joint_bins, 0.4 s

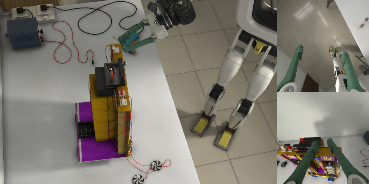R joints 54 24 -14 111 -47 -109 -95, 648 -424 578, 70 -57 -43, -63 -78 -1, 29. L joints 141 2 147 36 -70 115 88, 566 477 788, 4 0 -100, 0 -100 0, 124. Torso joints 590. Camera 1373 29 1580, -48 -25 -84, -53 85 5

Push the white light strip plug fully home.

118 143 116 133 128 120 155 67 128 128 128 129 127 128 127 255 128
